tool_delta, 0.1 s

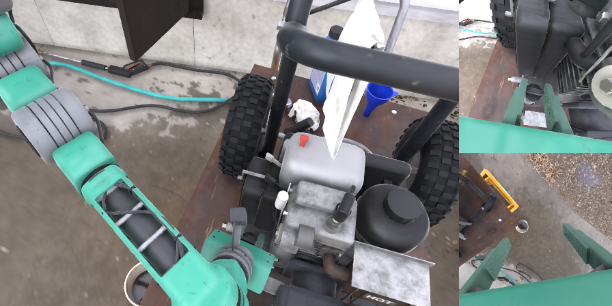R -209 526 -14, 0 100 0, -65 0 -76, 104. L 75 642 255, 31 68 66, 91 0 -42, 29. Base. Camera 1447, 4 82 57, 100 -5 0

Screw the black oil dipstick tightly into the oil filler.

R501500500 L487500512513499488471 B500500500
